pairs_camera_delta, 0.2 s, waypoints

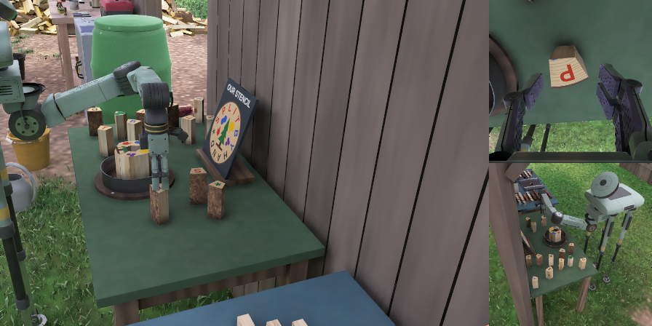R -244 43 1313, -4 89 45, 29 44 -85, 71. Base. Camera 775, 4 -90 -44

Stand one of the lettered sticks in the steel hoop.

position x=+0 y=+5 z=+4 rotation rx=-0.1 ry=+0.0 rz=+0.0 | base forward=+0 left=+0 turn_left=+0.0
